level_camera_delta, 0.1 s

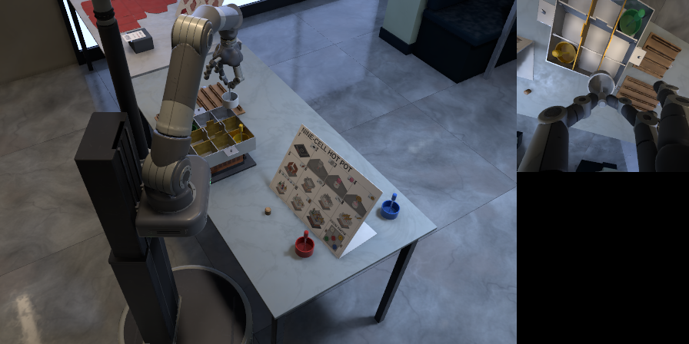R -118 1075 1513, -4 100 3, -77 -5 64, 11, tips 0 -19 175, 30 95 177, 0 14 177, -30 95 176. Base. Camera 2199, 0 73 69, 100 0 0

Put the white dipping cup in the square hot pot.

R467513508500499501489t500509497i500500500m500487495r500500500 B500500500
